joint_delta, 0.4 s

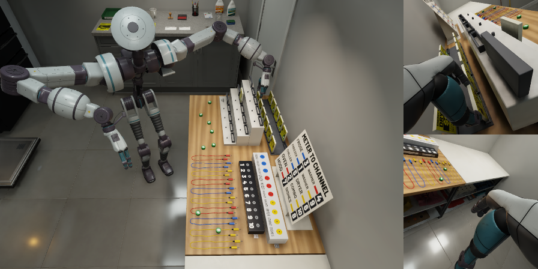R joints -4 115 22 135 64 -52 72, 579 -308 1097, 0 0 -100, 100 0 0, 119, tips 21 -14 152, 30 130 154, 6 130 155. L joints 89 106 -91 75 145 -62 -76, 379 837 961, -5 -13 -99, -89 46 -2, 44, tips 21 -14 153, 21 -102 154, 9 -54 85. Torso joints 484. Base. Camera 1521 -386 2194, -58 35 -73, 51 86 1

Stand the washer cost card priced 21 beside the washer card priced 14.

R502498499500500500499500 L496515540511479477530486t501481498i502519498m500500495 B500500500
